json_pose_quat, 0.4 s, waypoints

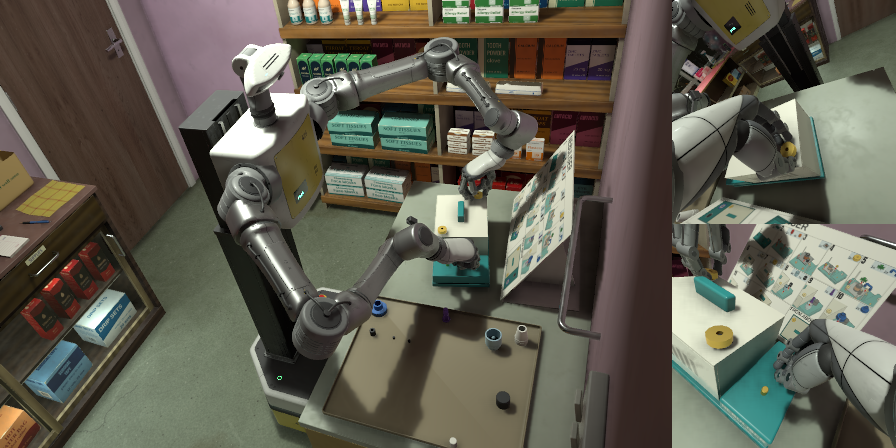R 566 -26 59, -5 29 -95, 90 43 9, 0, tips 18 46 133, 26 60 136, 6 56 132, -11 44 70. L 565 197 127, 0 0 -100, 86 51 0, 26, tips 15 -29 134, 25 -70 135, 7 -71 135, -11 -43 65. Base. Camera 832 -1060 1168, -39 65 -65, 91 37 -18
{"right": {"position": [0.566, -0.026, 0.059], "rotation": [0.099, -0.522, -0.840, -0.113], "gripper": 0.000, "thumb": [0.018, 0.046, 0.133], "index": [0.026, 0.060, 0.136], "middle": [0.006, 0.056, 0.132], "ring": [-0.011, 0.044, 0.070]}, "left": {"position": [0.565, 0.197, 0.127], "rotation": [0.001, -0.494, -0.869, 0.000], "gripper": 0.026, "thumb": [0.015, -0.029, 0.134], "index": [0.025, -0.070, 0.135], "middle": [0.007, -0.071, 0.135], "ring": [-0.011, -0.043, 0.065]}, "base": [0.000, 0.000, 0.000]}

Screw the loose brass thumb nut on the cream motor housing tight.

{"right": {"position": [0.565, -0.028, 0.049], "rotation": [0.103, -0.524, -0.838, -0.109], "gripper": 0.003, "thumb": [0.017, 0.041, 0.134], "index": [0.026, 0.060, 0.135], "middle": [0.007, 0.061, 0.135]}, "left": {"position": [0.565, 0.199, 0.127], "rotation": [0.000, -0.046, -0.999, 0.002], "thumb": [0.015, -0.028, 0.134], "index": [0.025, -0.071, 0.135], "middle": [0.007, -0.072, 0.135], "ring": [-0.011, -0.043, 0.071]}}
